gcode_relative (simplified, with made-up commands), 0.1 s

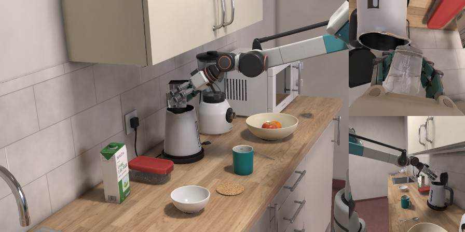R 748 79 273, 80 16 -58, -2 97 24, 74. Camera -194 1740 815, 48 -82 -31, -87 -48 -6

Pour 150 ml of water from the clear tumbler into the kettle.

G91 G1 X-1.0 Y2.1 Z0.3 A3.8 B1.4 C0.0 S66.4
